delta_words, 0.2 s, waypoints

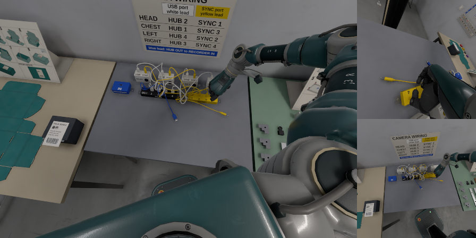R 190 653 417, 4 99 12, -77 11 -63, 8, tips 17 31 106, 18 63 108, 6 43 74, -10 40 66, -21 39 60. Base. Head -18 65. Camera 741, 0 91 41, 100 0 0

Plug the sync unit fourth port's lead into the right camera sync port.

R right 3 down 9 near 10 tipnear 5 ccw 5 tipright 6 open 1t500500500i500499499m500500500r500500500l500500500 B500500500
